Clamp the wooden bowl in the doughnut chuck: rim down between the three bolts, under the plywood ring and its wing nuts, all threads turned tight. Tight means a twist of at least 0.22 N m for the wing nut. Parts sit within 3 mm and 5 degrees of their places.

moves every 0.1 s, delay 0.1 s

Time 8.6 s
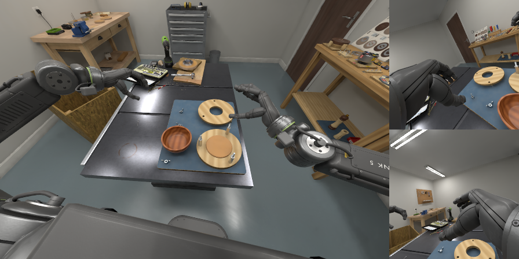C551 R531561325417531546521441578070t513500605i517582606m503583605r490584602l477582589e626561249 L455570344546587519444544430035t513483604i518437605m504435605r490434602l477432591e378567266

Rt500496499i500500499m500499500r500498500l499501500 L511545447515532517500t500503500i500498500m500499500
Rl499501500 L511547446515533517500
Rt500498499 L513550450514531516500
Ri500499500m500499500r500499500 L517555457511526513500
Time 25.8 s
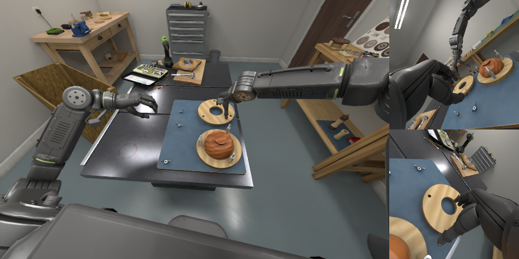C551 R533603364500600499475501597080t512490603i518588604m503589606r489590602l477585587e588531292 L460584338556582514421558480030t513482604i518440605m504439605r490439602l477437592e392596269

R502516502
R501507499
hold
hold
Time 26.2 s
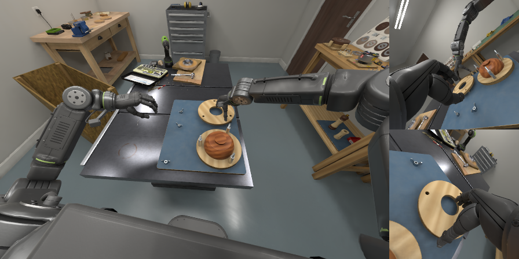C551 R533608366500600500475500597080t512489603i518589604m503589606r489590602l477585587e587534293 L460584338556582514421558480030t513482604i518440605m504439605r490439602l477437592e392596269

hold
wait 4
R502500498
hold
hold
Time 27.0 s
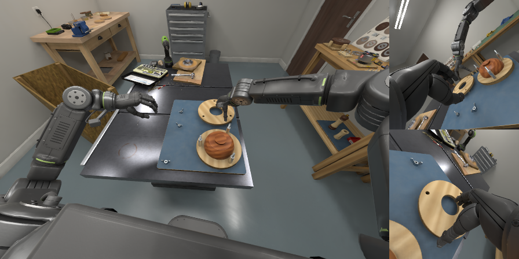C551 R533608365500600500475500597080t512489603i518589604m503589606r489590602l477585587e588534293 L460584338556582514421558480030t513482604i518440605m504439605r490439602l477437592e392596269

hold
R500499499
hold
Rr500498500
Ri501501500m501500500r500482501l500497501
Rm502500500r501455489l503471503
Ri502500500r502448463l505451487
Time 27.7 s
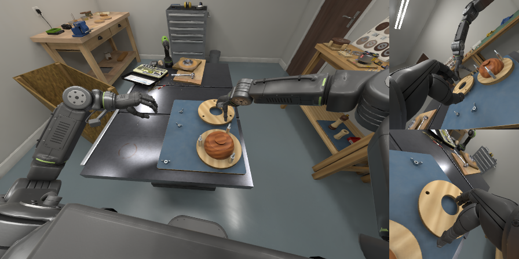C551 R533608365500600500475500597080t512489603i519590604m504589606r489578603l477581589e588534293 L460584338556582514421558480030t513482604i518440605m504439605r490439602l477437592e392596269

Rr502466455l505456464
Rr501489470l501479462
hold
Rl501501494
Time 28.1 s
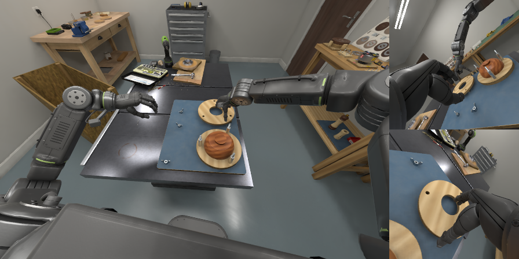C551 R533608365500600500475500597080t512489603i520589604m505589606r491533559l482532555e588534293 L460584338556582514421558480030t513482604i518440605m504439605r490439602l477437592e392596269

R501501498t500503501i500493501m500497500r500501496l501501497
R501509498t500505501i500492501m500495499
R501518497m500496500
R501524497t500505500m500495500e496513505
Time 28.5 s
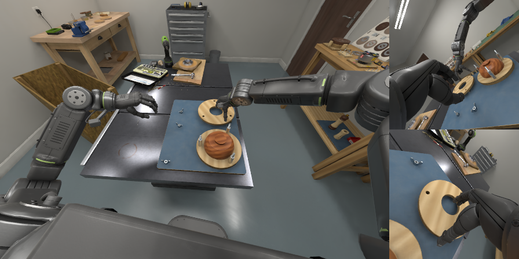C551 R533610365500600500475500597078t512493604i520582605m505586605r491534556l482533550e588535293 L460584338556582514421558480030t513482604i518440605m504439605r490439602l477437592e392596269

R501526497t500505501i500497500m500497500e496514505
R501524497t500515502i499493501m500493500r500500498l500500498e497514504
R501520498t500503500i500499500m500499500r501500500l500499500e498516504
R501512498t500498499i500503500m501500500r500500501e500512502
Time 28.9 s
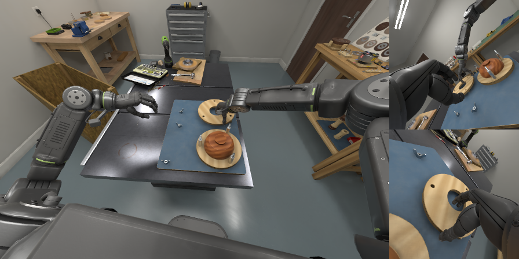C551 R533618365500600500475500597063t512503606i520577606m505580605r491534555l482533549e587540295 L460584338556582514421558480030t513482604i518440605m504439605r490439602l477437592e392596269

Rt500494499r500500501l500500501e501509501
hold
Rt500503500i500497500m500497500
Rt500510500i500491500m500491500
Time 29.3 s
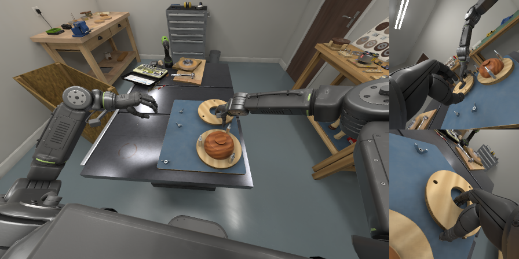C551 R533621365500600500475500597070t512498605i520581605m506581605r492534556l482533550e587542295 L460584338556582514421558480030t513482604i518440605m504439605r490439602l477437592e392596269

Rt500512500i500488500m500488500
R501500499t500503500i500499500m500498500
Rt501521499i499492500m499493499r500500498l500500499
Rt503539493i499483500m499484497l501500498
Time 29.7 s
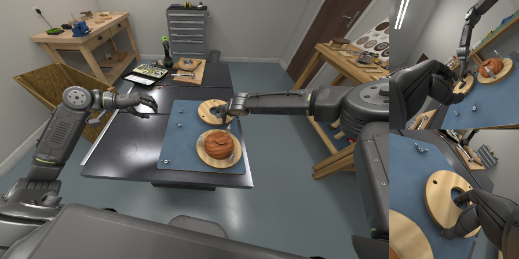C551 R534621365500600500475500597059t512503604i520575605m506575605r492534556l482533550e587542295 L460584338556582514421558480030t513482604i518440605m504439605r490439602l477437592e392596269

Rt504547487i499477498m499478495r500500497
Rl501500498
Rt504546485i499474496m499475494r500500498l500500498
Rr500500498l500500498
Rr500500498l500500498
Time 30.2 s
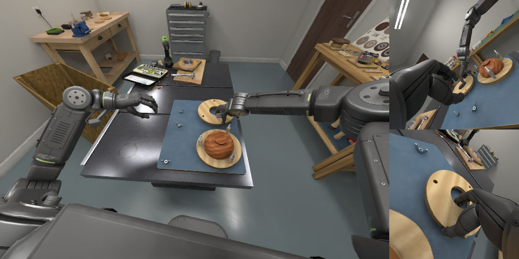C551 R534621365500600500475500597055t512506605i520574606m505574605r492533551l482533546e587542295 L460584338556582514421558480030t513482604i518440605m504439605r490439602l477437592e392596269

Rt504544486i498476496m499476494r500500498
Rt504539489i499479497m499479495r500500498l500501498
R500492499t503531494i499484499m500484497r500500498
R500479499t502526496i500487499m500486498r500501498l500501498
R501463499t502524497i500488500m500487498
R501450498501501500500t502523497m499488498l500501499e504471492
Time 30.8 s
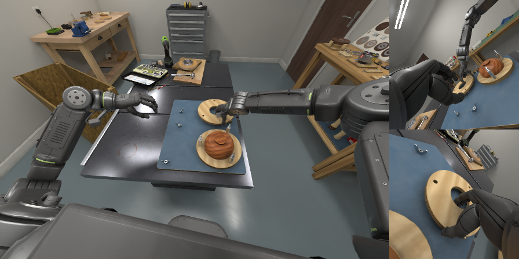C551 R533617365500600499475501597056t512506605i520574605m506574605r492534548l482534544e588539294 L460584338556582514421558480030t513482604i518440605m504439605r490439602l477437592e392596269

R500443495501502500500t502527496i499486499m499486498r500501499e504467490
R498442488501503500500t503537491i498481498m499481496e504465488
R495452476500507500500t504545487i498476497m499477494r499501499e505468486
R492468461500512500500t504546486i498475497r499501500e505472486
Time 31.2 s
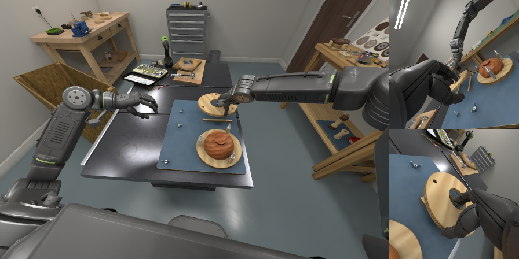C551 R533600363500600500477500597038t513516604i519567605m505567604r492535547l482535543e590528290 L460584338556582514421558480030t513482604i518440605m504439605r490439602l477437592e392596269

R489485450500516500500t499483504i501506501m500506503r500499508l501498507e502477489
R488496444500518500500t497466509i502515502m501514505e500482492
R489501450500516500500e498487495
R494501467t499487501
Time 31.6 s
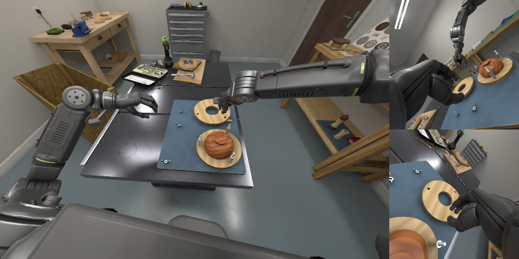C551 R529594348500600501495499600033t513519604i520565605m505565605r492534554l482533549e591521286 L460584338556582514421558480030t513482604i518440605m504439605r490439602l477437592e392596269

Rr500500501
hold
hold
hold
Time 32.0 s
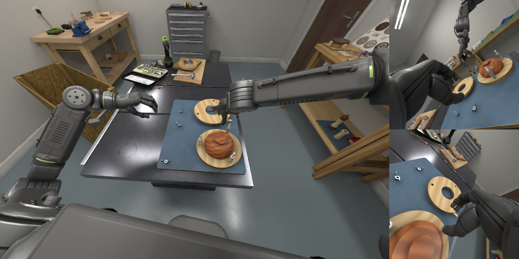C551 R528594342500600500501500600043t512511604i520567605m505567605r492534555l482533550e590520286 L460584338556582514421558480030t513482604i518440605m504439605r490439602l477437592e392596270

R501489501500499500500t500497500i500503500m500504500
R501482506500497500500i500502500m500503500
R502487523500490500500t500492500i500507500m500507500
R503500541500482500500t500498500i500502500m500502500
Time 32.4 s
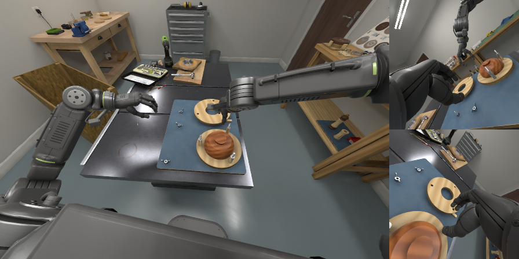C551 R528591343500600500499500600048t512509604i520570605m505570605r492534555l482533550e591519285 L460584338556582514421558480030t513482604i518440605m504439605r490439602l477437592e392596270

R504514555500477501500t500494500i500506500m500506500e494526516
R505523558501476501500t500498500i500502500m500502500e490532520
R504534546501481501500t500493500i500507500m500507500e489534519
R503541529502487500500t500492500i500508500m500508500
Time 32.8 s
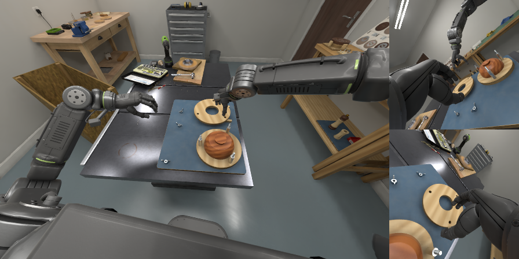C551 R529595360500600499475501597059t512503604i520575605m506576605r492534555l483533550e588528291 L460584338556582514421557480030t513482604i518440605m504439605r490439602l477437592e392596269

R501541513
R501533504
R501520500
hold
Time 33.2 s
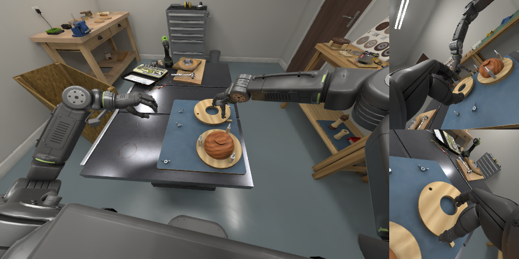C551 R529608366500600500467500594075t512496604i520583605m506583605r492534555l483533550e587536294 L460584338556582514421558480030t513482604i518440605m504439605r490439602l477437592e392596269

hold
hold
hold
R500509498t501503500i500498500m500499500
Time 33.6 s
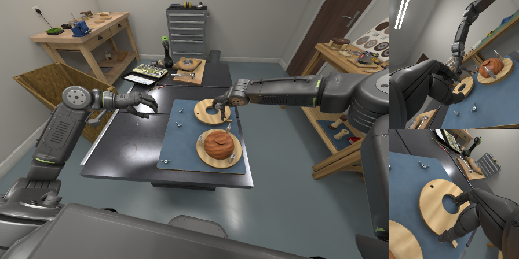C551 R529609366500600500467500594075t512496604i520583605m506583605r492534555l483533550e587536294 L460584338556582514421558480030t513482604i518440605m504439605r490439602l477437592e392596269

R500518498t501511501i499495501m500495500r500500499l500500499
R500524498t500504500i500498500m500498500r499500500l499500500
R501524498500500501500t500498500r500500501l500500501e495513505
R501521498r500500501l500500501e496512504
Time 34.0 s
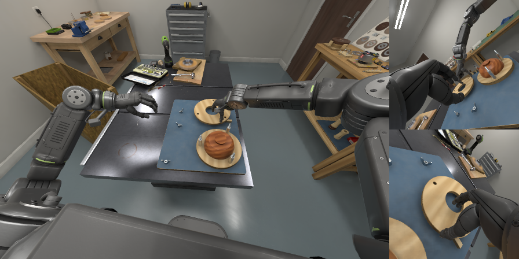C551 R529616366500600500467500594067t513501605i520580606m506580605r491534555l482533550e586540295 L460584338556582514421558480030t513482604i518440605m504439605r490439602l477437592e392596269

R501517498i500501500
hold
R501505499
R501501499
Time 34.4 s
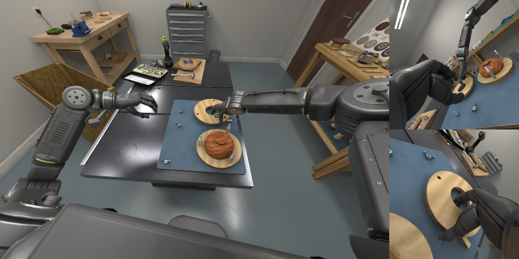C551 R529620366499600500467500594070t513498605i520581605m506581605r492534556l482533550e585542296 L460584338556582514421558480030t513482604i518440605m504439605r490439602l477437592e392596269

Rt500502500i500498500m500497500
Rt500508500i500492500m500491500
Rt500511500i500489500m500488500
Rt500510500i500490500m500495500
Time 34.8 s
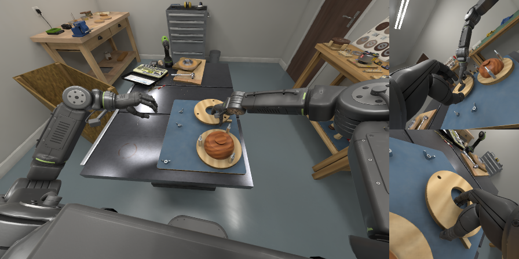C551 R529621366499600500467500594059t513503605i520575605m506574605r492534556l482533550e585543296 L460584338556582514421558480030t513482604i518440605m504439605r490439602l477437592e392596269

Ri500498500r500500499
Rt501527498i499490500m499489498r500500498l500500498
Rt503544490i498480498m499480495r500500497l501500498
Rt504548487i498476498m499477494l501500498
Rt504548485i499474496m499475493r500500498l501500498
Rr500500498
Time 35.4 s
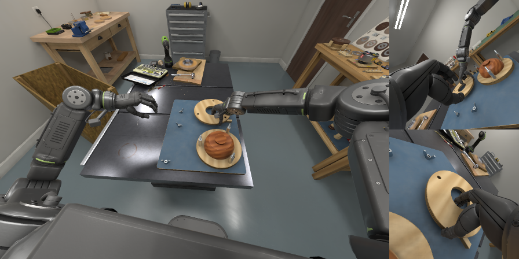C551 R529621366499600500467500594056t512505605i519575605m506573605r492534552l483533547e585543296 L460584338556582514421558480030t513482604i518440605m504439605r490439602l477437592e392596269

Rr500500498l500500498
Rr500500498l500500498
Rt504545486i499475497m499476494r500500498
Rt504539490i499479498m499480495r500500498l500500498
Rt503534493i499482498m499482496r500500498
R500492499t502528495i499485499m499485497r500501498l500501498
R501478499t502526497i499486500m499486498
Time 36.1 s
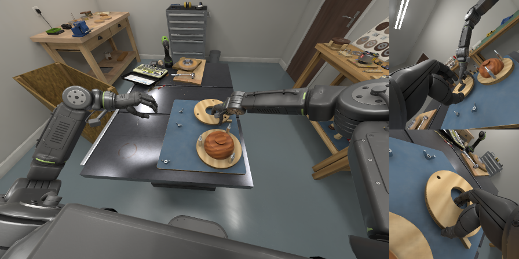C551 R529620365499600500467500594056t512505605i520574605m506573605r492534548l482533544e585542296 L460584338556582514421558480030t513482604i518440605m504439605r490439602l477437592e392596269

R501462499t502525497i500487500m499487498
R501449499t503533494i499483499m499483497r500501499l500501499e504472493
R501443494500501500500t504544488i499478497m499478494e505468490
R499443487500502500500t505547486i499475497m499476494e506465487
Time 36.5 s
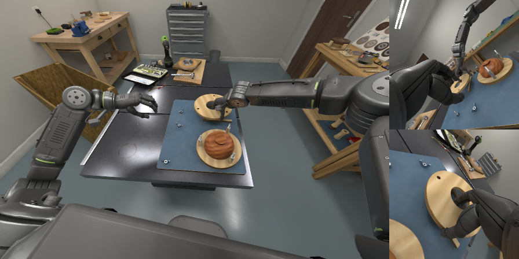C551 R529606365500600500467500594056t512505604i519574606m506573605r492535547l482535543e587534293 L460584338556582514421558480030t513482604i518440605m504439605r490439602l477437592e392596269

R498453474500505500500t505549484i499474496m499474493r499501500
R497469460500508500500
R496484448500511500500t505548485
R496495441500513500500t504544488i499477497m498477494
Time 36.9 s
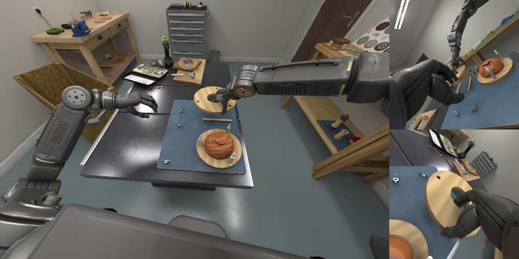C551 R528594355500600500474500597056t513505605i520574606m506573605r491536547l482535542e591524288 L460583338556582514421558480030t513482604i518440605m504439605r490439602l477437592e392596269

R495500439500514500500t503538491i499480498m498480495e508486488
R494503439500514500500t502533494i499483499m499483497e504487491
R494503439500513500500t502529495i500485499m499485497e501489494
R495503438500513500500t502527496i500486499m499486497e500492496
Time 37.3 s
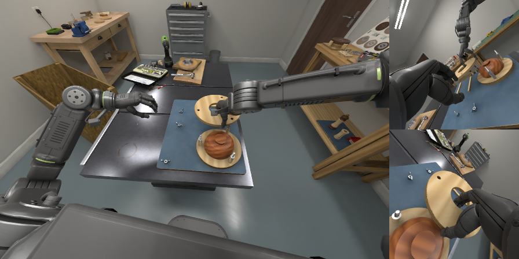C551 R526595335500600500490500599056t513504605i520574606m506573605r491536547l482535542e593519284 L460583338556582514421558480030t513482604i518440605m504439605r490439602l477437592e392596270

R497503438500512500500t502526497e499493497
R499502439500511500500t502534494i499482498m499482496e497493498
R500504446500509500500t503541490i499479498m499479495e495496501
R501507459500507500500t504549485i499476496m499476493e492495503
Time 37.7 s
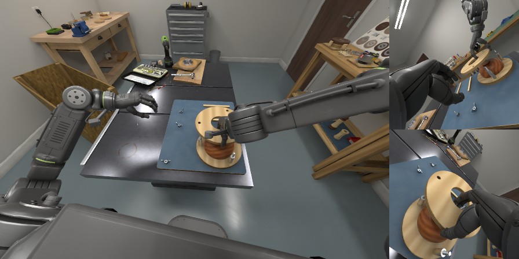C551 R525596316500600500503500600056t513504604i519573605m505572605r491536547l482535542e592517283 L460584338556582514421558480030t513482604i518440605m504439605r490439602l477437592e392596270

R501508473t504550484i499475496m499476493e491495503
Rm499475493e493496502
R500502494t504548485i499476496m499476493
Rt504543488i499478497m499478494
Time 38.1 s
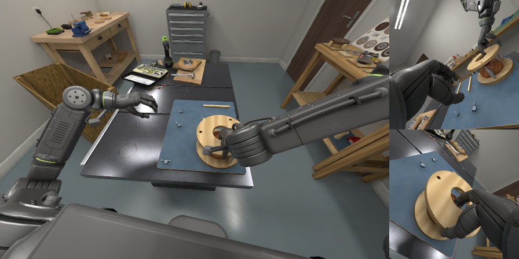C551 R525598309500600500506500600056t512504604i519573605m505572605r491536547l482535542e590516284 L460584338556582514421558480030t513482604i518440605m504439605r490439602l477437592e392596270

Rt503538492i500481498m499481496
Rt503532495i500484499m499484497
R501500498t502527496i500487499m499486497 L502500499500499501500
R500505498502502500500t502525497i500488499m499487497e489496503 L506502503497495504500
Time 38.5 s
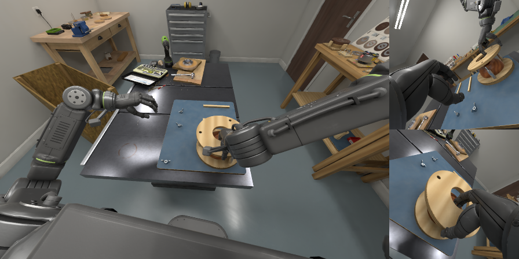C551 R525598309500600500506500600056t513504604i520574605m505573606r491536547l482535542e590516284 L460584338556582514421557480030t513482604i518440605m504439605r490439602l477437592e392596270

R499511498503504499500t502527496i500487499m499486497e480494507 L513504509494488508500t500501500r500501500l500501500
R499514499t503536494i499483499m499482496e479497509 L522508517490479513500t500496500i500503500m500501500
R500514499t504545488i499478497m499478494 L530512523486471518500t500499500i500501500e498475531
R501513499t504549485i499475497m499475493 L536515529483464522500t500496500i500502500e514480548
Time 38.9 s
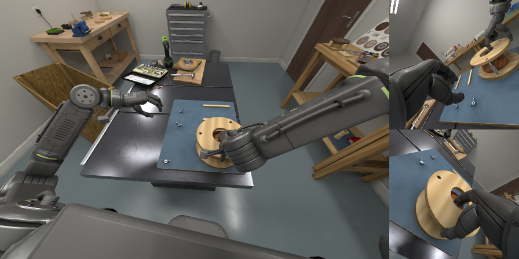C551 R525602309501600502510498600056t513504604i520574605m506573605r491536547l482535542e585515287 L466587343541590514420543459027t513480604i518441605m504440605r490439602l477438592e391590275

R502513499t504549484i499474496m499475492 L540515532482460524500t500502500i500499500e530482562
R501512499t505548485i499475496m499475493 L539514533484460524500e540479568
R501511499t504546487i499477497m499477494 L535515531486463522500t500502500e542473564
R500508498t504541490i499480498m498479495 L526526523490472517500e530475545
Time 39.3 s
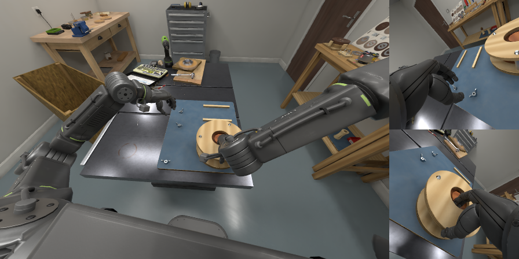C551 R525607309501600502510498600056t512504604i520573605m506572605r491536547l482535542e583518289 L477593353511599505438511422028t513481604i518440605m504440605r490440602l477438592e401584295

Rt503535493i499483498m498483496 L518539515494481512500e517479527
Rt503530496i500486499m498485497 L509544508497489506500e505487511
Rt503527497i500487500m499487498 L504540504499495503500e498493502
Rt502525497i500488499 L501526501e497497499
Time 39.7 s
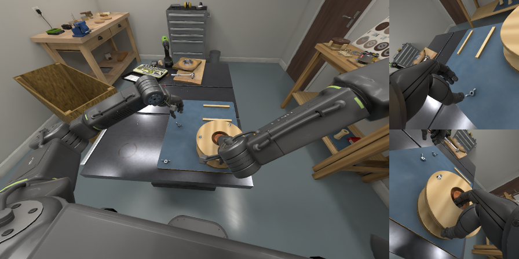C551 R525607309501600503510497599057t512504604i520574605m505572605r491536547l482535542e582519290 L481606358500600500452500412028t513481604i518440605m504440605r490440602l477438592e405578302

Rt503530495i500486499m499486497
Rt504541491i499480498m499480496
R501502499t505549485i499475496m499476493
Rt505550484m499475493
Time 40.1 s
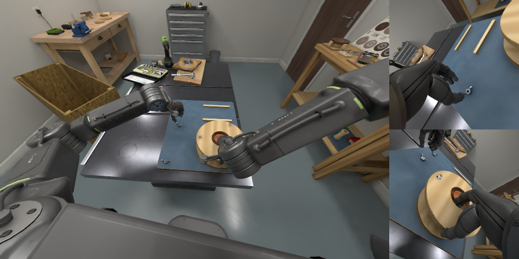C551 R525607309501600503510497599056t513504604i520573605m506572605r491536547l482535542e582519290 L481610358500600500452500412028t513481604i518440605m504440605r490440602l477438592e404578302

hold
Rt505548485
Rt504544488i499478497m499478494
Rt503538492i499481498m499481496 L500499500
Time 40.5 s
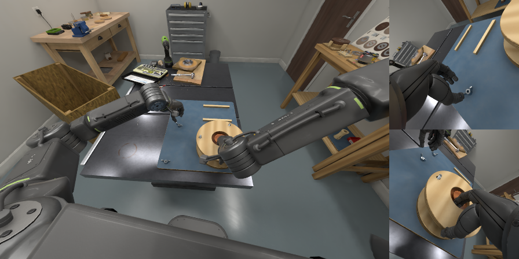C551 R525607309501600503510497599056t513504604i520573605m506572605r491536547l482535542e582519290 L481610358500600500452500412028t513481604i518440605m504440605r490440602l477438592e404578302

Rt503533494i500484499m499484497
Rt502529496i500486499m499486498
Rt502526497i500488499m499487498
hold
Rt503534494i500484499m499484497
Rt504546487i499478497m498478494
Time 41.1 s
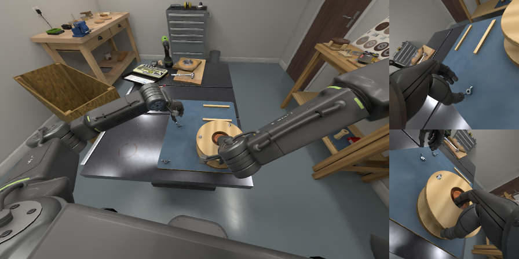C551 R525607309501600503510497599056t513504604i520573605m506572605r491536547l482535542e582519290 L481610358500600500452500412028t513481604i518440605m504440605r490440602l477438592e404578302

R501503499t501525497i500489499m499488498 L500504499
R501504498t500499500i500501500m501500500 L500511500
R501505497m500501500 L500518500
R500506496t500498500i500502500m500502500 L501523500500499500500
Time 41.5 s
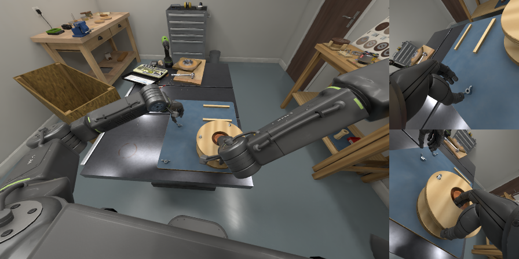C551 R525607309501600503510497599059t513502604i520575605m506573604r491536547l482535542e582519290 L481613358500600500452500412028t513481604i518440605m504440605r490440602l477438592e404579301

R500506495498500500500t500498500i500502500m500503500 L501523500
R500506495t500497500i500502500m500503501 L500523500
R500505495t500493500i500508500m500508501r500500501l500499503 L500520500t500499500i500501500r500501500l500501500
R500505495t500495500m500509502r500498505 L500517500t500492499i500505499m500502500
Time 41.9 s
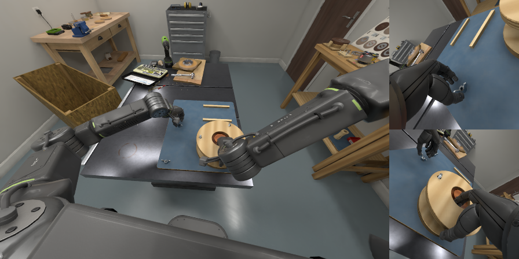C551 R525608308501600504510496599068t513498604i519580605m506578604r491536548l482535543e582519291 L481620359500600500453500412028t513481604i518440605m504440605r490440602l477438592e405582300

Rt500498500i501506500m499508502r500499504l501499505 L500512499t500498500i500502500m499500500
Rt500501500i501502500m500507502l500499503 Lt500492498i500504499m500502499
Ri500498501m500506502r500500502 Lt500503500i500498500m500501500
Ri500496501m500505502l500500501 L501502500t500504501m500500501
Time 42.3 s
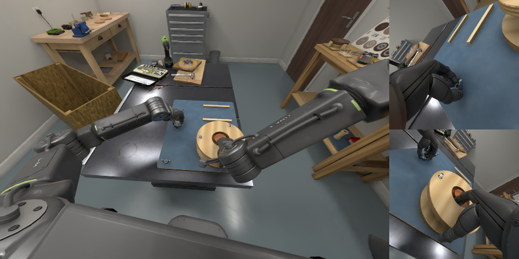C551 R525608308501600504510496599074t513496604i520585605m505582604r491534552l481533548e582520291 L481623359500600500453500412021t513476603i518443605m503442605r490440602l477438592e405583300

Rm500505502r500500502l501500501 Lt500500502i500503501m500503501r500504500l500504500
Rl501500501 Lt500499501i500502501m500504501
Ri500497500r500500502l500500501 Lt500497500i500504500m500505500r500504500l500505500
Rl500500501 Lt500495500i500507500m500506500r500504500l500505500
Ri499496500m500506502 Lm500506500r500504500l500505500
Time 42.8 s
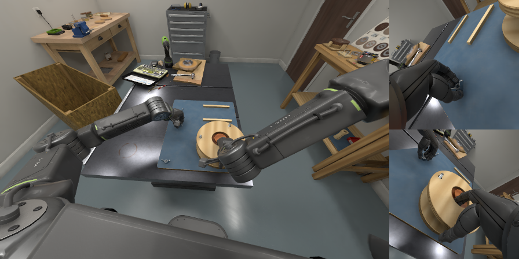C551 R525608308501600504510496599074t513496604i520584605m505582605r491534554l482533549e582519291 L481623359500600500453500412019t513477605i518444606m503446605r490445602l477443592e405583300

Rr500499501l501500501 Lt500495500i500508500m500505500r500504500l500506500
Ri500496501 Li500505499m500501500r500505500
Lt501483494i499514495m500505498
Lt502477491i499518494m500507497
